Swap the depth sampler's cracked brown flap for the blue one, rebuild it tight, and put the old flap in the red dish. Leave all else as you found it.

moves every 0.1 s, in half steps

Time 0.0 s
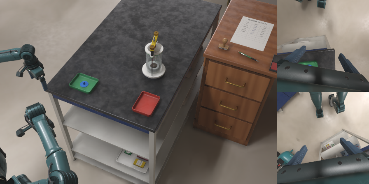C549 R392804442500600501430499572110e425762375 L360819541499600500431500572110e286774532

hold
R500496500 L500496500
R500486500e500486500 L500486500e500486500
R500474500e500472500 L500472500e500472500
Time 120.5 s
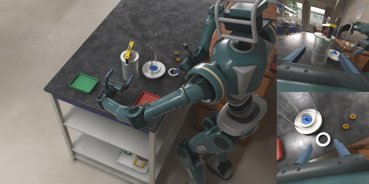C549 R545838584453581535560500580071e600781633 L468826564541501591591499459110e489790463

hold
hold
hold
hold
R497506502 L505500509
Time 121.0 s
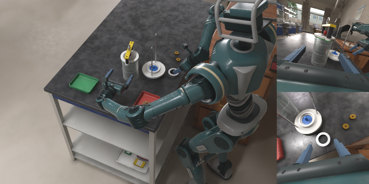C549 R544838584453581535560500580071e600781633 L468826564542500591591500458110e489790464

R491516507 L509500521
R484528512 L518500539
R478536515e502510499 L525500554499502498500
R477536516e499506498 L529500562
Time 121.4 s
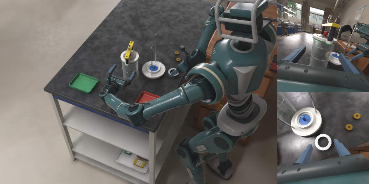C549 R541844587453581535560500580071e600783633 L472825574543500591590499457110e488792468

R481532515 L530502563
R486526511 L528502557502500499500
R491518507 L523500548e498504532
R493510503 L516500536500500500500
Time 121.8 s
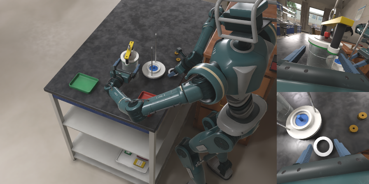C549 R538849589453581535560500580071e600785632 L478826586543499590590499457110e488794476

R496506501 L511498527
L508502517
L505500509
hold
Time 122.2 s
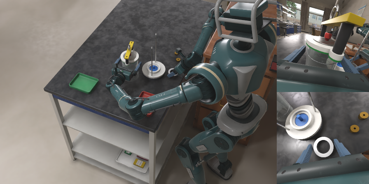C549 R537850589453581535560500580071e600785632 L479826589543499590590499457110e487795479

L501500502
R500500500500500500481 L501500502500500500470
L500500500
hold
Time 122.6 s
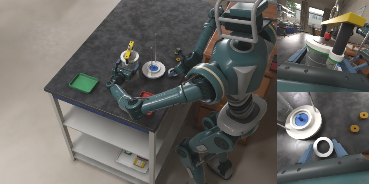C549 R537850589453581535560500580062e600785632 L479826589543499590590499457093e487795479

hold
hold
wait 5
R500492500
R500482500
